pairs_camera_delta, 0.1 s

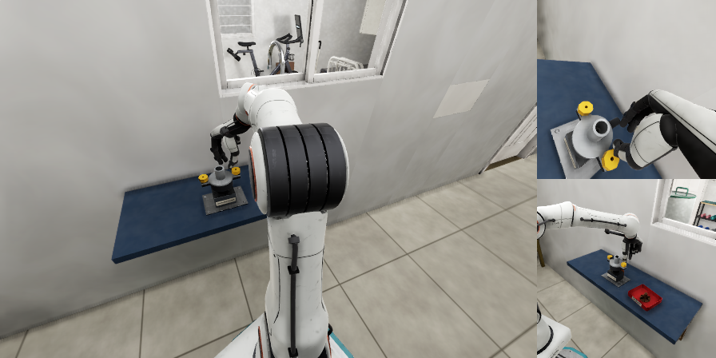R -155 -67 807, 0 77 64, -78 -40 48, 33, tips 30 45 174, 34 99 178, 8 99 179, -14 57 94, -30 56 85. Base. Camera 613, 0 -77 -64

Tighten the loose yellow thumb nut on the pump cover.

position x=+20 y=+9 z=-6 rotation rx=+0.3 ry=-0.4 rz=-0.3 grip=+8 thumb thumb_x=-13 thumb_y=-9 thumb_z=+2 ring ring_x=+0 ring_y=+0 ring_z=+0 little little_x=+0 little_y=+0 little_z=+0
